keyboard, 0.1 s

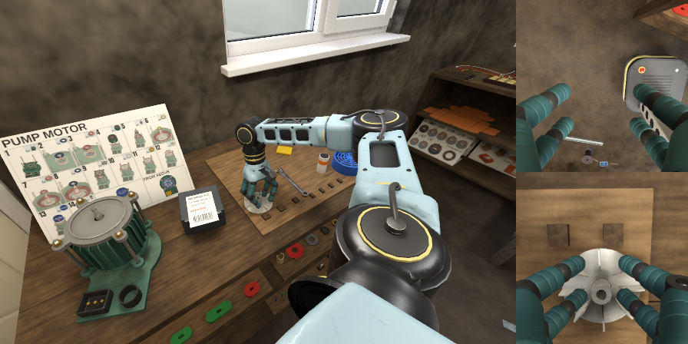R 11 524 484, 13 97 -20, -84 0 -55, 30, tips 19 -23 131, 19 23 131, -19 23 131, -19 -23 131. L -440 327 -256, 0 100 0, 59 0 80, 56, tips 19 36 131, 19 -36 131, -19 -37 131, -19 36 131. Base. Head -53 41. Camera 569, 0 65 76, 100 0 0

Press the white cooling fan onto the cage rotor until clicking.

R> x1 L> x1
